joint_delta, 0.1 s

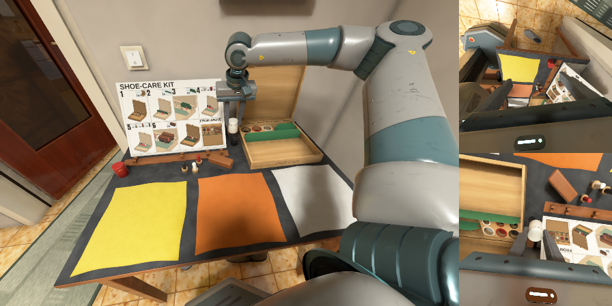R joints 123 47 -111 109 -83 83 -104, 618 -289 143, 25 -7 -97, 30 95 1, 39. L joints 116 60 -86 87 128 -99 -50, 566 337 282, 1 -50 -87, 100 1 0, 128. Torso joints 467. Head -26 41. Camera 130 -36 460, 67 -33 -66, -43 -90 0

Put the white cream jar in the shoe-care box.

R505557492481489512428486
